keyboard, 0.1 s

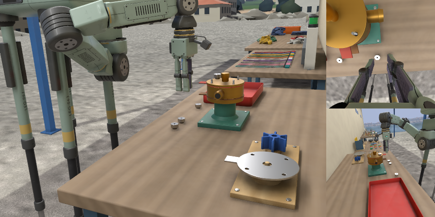R 63 209 964, 0 100 0, -50 0 -87, 34. Base. Camera 350, -1 29 96, 100 5 0

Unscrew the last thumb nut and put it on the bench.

> d14 r15 w9 e10
